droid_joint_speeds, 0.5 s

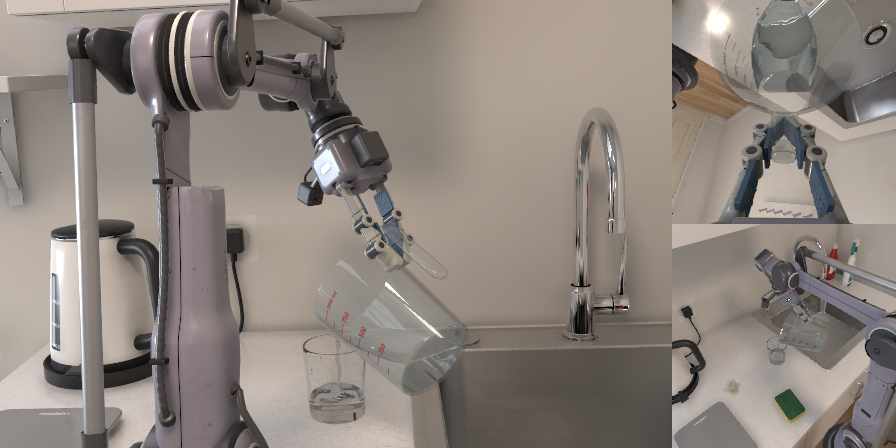R joints 8 8 94 -28 109 122, 332 -154 219, -39 -38 -84, 70 -71 0, 14. Camera -575 -153 430, 98 7 -19, 6 -100 -5

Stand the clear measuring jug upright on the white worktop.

[0.00, 0.00, 0.00, 0.00, -0.01, -0.01, 1.00]
